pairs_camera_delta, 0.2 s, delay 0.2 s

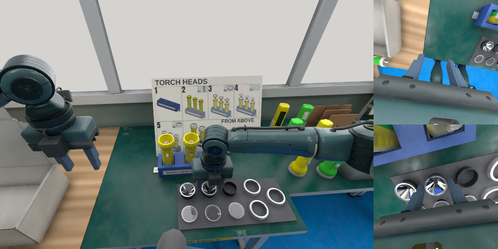R 72 198 560, 0 76 64, 100 -5 6, 52. L -240 91 402, 0 77 64, 100 -4 5, 52. Base. Head -4 40. Camera 549, 0 -77 -64

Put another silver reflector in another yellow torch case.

R: position x=+0 y=-5 z=-4 grip=-5 | base forward=+0 left=+0 turn_left=+0.0 | head pan=+0.1 tilt=+0.0
